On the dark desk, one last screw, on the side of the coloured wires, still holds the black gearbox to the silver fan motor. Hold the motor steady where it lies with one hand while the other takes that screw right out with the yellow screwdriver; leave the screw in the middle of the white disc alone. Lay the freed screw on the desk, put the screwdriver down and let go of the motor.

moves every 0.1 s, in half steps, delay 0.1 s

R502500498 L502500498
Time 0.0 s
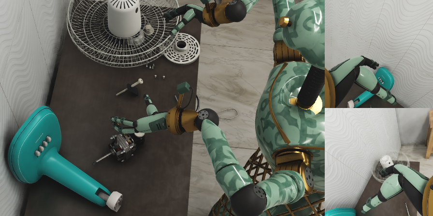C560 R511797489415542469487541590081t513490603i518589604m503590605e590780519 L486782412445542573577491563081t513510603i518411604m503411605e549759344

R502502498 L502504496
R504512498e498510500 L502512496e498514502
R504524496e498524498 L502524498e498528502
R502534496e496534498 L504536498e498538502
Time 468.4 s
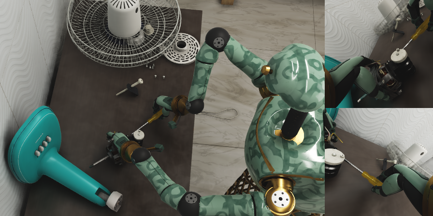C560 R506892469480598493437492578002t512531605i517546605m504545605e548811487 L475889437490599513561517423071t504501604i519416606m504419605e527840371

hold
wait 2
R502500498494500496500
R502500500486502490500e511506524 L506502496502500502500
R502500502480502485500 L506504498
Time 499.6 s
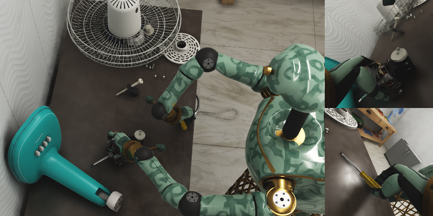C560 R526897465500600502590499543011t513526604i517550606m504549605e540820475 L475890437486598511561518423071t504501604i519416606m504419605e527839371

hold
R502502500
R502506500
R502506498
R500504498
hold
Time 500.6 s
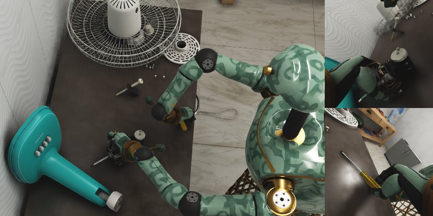C560 R526898466499600502590499543012t513525604i518550605m503550605e540821475 L475890437486598511561518423071t504501604i519416606m504419605e527839371

Rt500497500i500504500m500503500
Rt500496500i500504500m500504500
Rt500498500i500505500m500505500
Rm500504500
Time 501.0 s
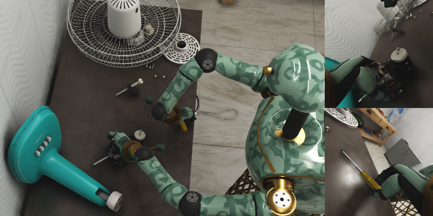C560 R526898466499600502590499543019t512522604i518554605m503553605e540821475 L475890437486598511561518423071t504501604i519416606m504419605e527839371

Rt500498500i500504500m500505500
Rt500495500i500506500m500506500
Rm500505500
Ri500503500
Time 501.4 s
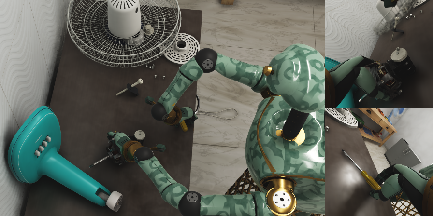C560 R526898466499600502590499543027t512520604i518559605m503559605e540821475 L475890437486598511561518423071t504501604i519416606m504419605e527839371

hold
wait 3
R500498498
R500486498
R502472500
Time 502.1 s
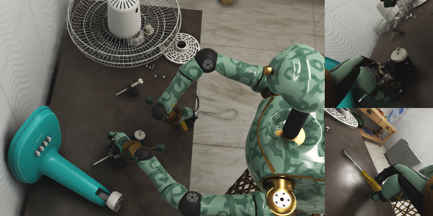C560 R526898465499600502590499543033t512516604i518562605m503562605e540821475 L475890437486598511561518423071t504501604i519416606m504419605e527839371

R502456500
R502446498
R502456498502500500500
R502476500
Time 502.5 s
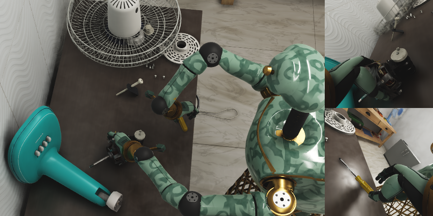C560 R526888465499600502590500543033t512516604i518562605m503562605e542815476 L475890437486598511561518423071t504501604i519416606m504419605e527839371

R502490500500500500500
hold
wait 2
Rt500499500i500501500
Rt500493501i499508501m500492495
